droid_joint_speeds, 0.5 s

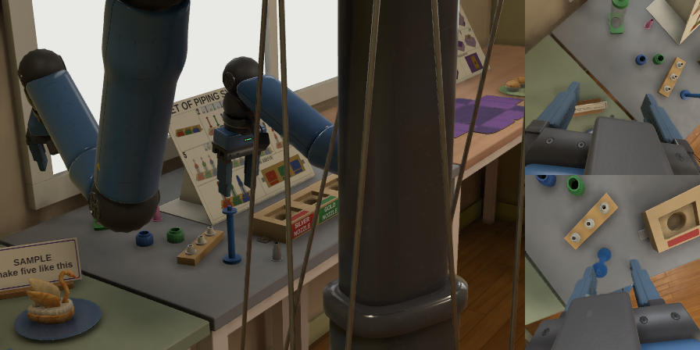R joints -16 10 105 -1 -107 7, 503 -98 1013, 15 2 -99, 16 -99 0, 52. L joints 5 16 107 17 -97 -29, 600 199 1092, 43 -25 -87, -50 -86 0, 94. Torso joints 817. Base. Camera -852 581 1554, 83 -45 -33, -49 -87 -3

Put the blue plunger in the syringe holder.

[-0.11, -0.04, -0.03, -0.01, 0.09, 0.08, 0.45, 0.00, 0.00, 0.00, 0.00, 0.00, 0.00, 0.00, 0.000, 0.000, 0.000, 0.000]
